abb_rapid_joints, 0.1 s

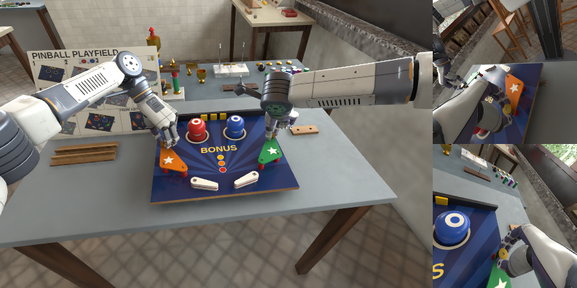R joints 111 39 -123 100 66 -74 105, 610 -242 892, -2 2 -100, 78 -62 -3, 17, tips 17 30 124, 24 62 125, 7 62 125, -10 42 56, -22 41 51. L joints 88 17 -90 47 126 -93 -100, 611 89 895, 1 -1 -100, 64 77 0, 17, tips 15 -31 124, 23 -64 125, 6 -62 125, -10 -43 56, -22 -42 51. Torso joints 615. Base. Head -7 44. Camera 132 -9 1331, 72 -9 -69, -12 -99 0
T_ROB_R: MoveAbsJ [110.8,38.7,-122.9,100.1,66.4,-74.1,105.0], vmax, fine, tool0;
T_ROB_R: g_MoveTo 17.0;
T_ROB_R: Set_thumb [16.6,29.8,124.4];
T_ROB_R: Set_index [23.8,61.7,125.0];
T_ROB_R: Set_middle [6.7,61.9,124.7];
T_ROB_R: Set_ring [-10.1,42.4,56.0];
T_ROB_R: Set_little [-21.7,41.4,50.8];
T_ROB_L: MoveAbsJ [87.6,17.0,-89.9,47.2,125.5,-93.4,-99.6], vmax, fine, tool0;
T_ROB_L: g_MoveTo 16.7;
T_ROB_L: Set_thumb [14.8,-31.2,124.2];
T_ROB_L: Set_index [23.3,-63.7,124.9];
T_ROB_L: Set_middle [5.6,-62.1,124.9];
T_ROB_L: Set_ring [-9.8,-43.2,55.6];
T_ROB_L: Set_little [-22.1,-41.8,50.7];
Set_torso [615.2];
Set_base [0.0,0.0,0.0];
Set_head [-7.0,43.8];

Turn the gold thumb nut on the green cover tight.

T_ROB_R: MoveAbsJ [109.2,32.1,-121.9,92.9,74.4,-86.2,121.1], vmax, fine, tool0;
T_ROB_R: g_MoveTo 2.0;
T_ROB_R: Set_thumb [16.4,49.7,117.3];
T_ROB_R: Set_index [22.3,53.0,122.1];
T_ROB_R: Set_middle [6.0,53.0,121.3];
T_ROB_R: Set_ring [-10.1,43.4,56.0];
T_ROB_R: Set_little [-21.2,41.2,51.1];
T_ROB_L: MoveAbsJ [88.3,6.7,-91.7,32.4,121.6,-108.5,-121.5], vmax, fine, tool0;
T_ROB_L: g_MoveTo 1.7;
T_ROB_L: Set_thumb [15.9,-50.4,118.2];
T_ROB_L: Set_index [21.9,-55.2,122.5];
T_ROB_L: Set_middle [5.7,-54.9,121.5];
T_ROB_L: Set_ring [-9.9,-42.8,55.8];
T_ROB_L: Set_little [-21.5,-41.0,51.4];
Set_torso [614.1];
Set_head [-7.2,43.7];
